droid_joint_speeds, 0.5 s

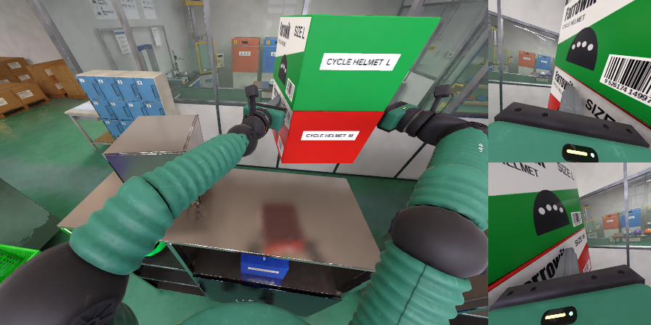R joints 20 29 -32 65 -75 -79 90, 663 -374 1738, 86 50 -1, 50 -86 0, 0. L joints -9 11 23 86 37 -9 -41, 657 -113 1742, 90 -44 -1, -44 -90 -1, 0. Torso joints 951. Base. Head 0 41. Camera 121 -5 1946, 75 0 -66, 0 -100 0

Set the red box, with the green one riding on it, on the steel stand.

[-0.31, -0.18, 0.04, 0.14, -0.09, 0.27, 0.01, 1.00, 1.29, 0.00, 1.13, 0.06, -0.69, 0.14, 0.52, 1.00, 0.000, 0.000, 0.000, 0.000, 0.00, 0.00]
